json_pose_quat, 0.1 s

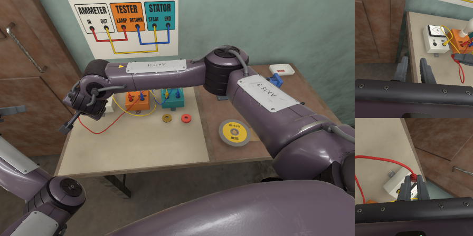R 598 156 134, 61 36 -70, 40 63 67, 11. L 613 331 187, 63 -45 -64, -43 -88 20, 24. Base. Head -21 54. Camera 125 -25 598, 54 -21 -81, -36 -93 0
{"right": {"position": [0.598, 0.156, 0.134], "rotation": [0.246, 0.315, 0.868, 0.295], "gripper": 0.011}, "left": {"position": [0.613, 0.331, 0.187], "rotation": [0.182, 0.890, -0.162, 0.384], "gripper": 0.024}, "base": [0.000, 0.000, 0.000], "head": [-0.369, 0.943]}

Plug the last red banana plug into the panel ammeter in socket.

{"right": {"position": [0.613, 0.155, 0.152], "rotation": [0.195, 0.487, 0.786, 0.327], "gripper": 0.000}, "left": {"position": [0.614, 0.331, 0.187]}}
